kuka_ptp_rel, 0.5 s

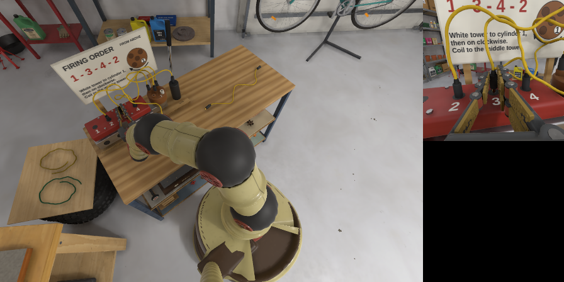R joints -20 27 78 50 -150 69 -12, 795 139 159, 99 -14 1, -14 -99 1, 15. Torso joints 265. Base. Camera 30 154 958, 37 -30 -88, -62 -79 0

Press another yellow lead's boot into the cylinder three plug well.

PTP_REL {A1 0.03, A2 1.08, A3 -0.11, A4 -0.62, A5 -0.09, A6 0.26, A7 0.19}
GRIP(0.4)
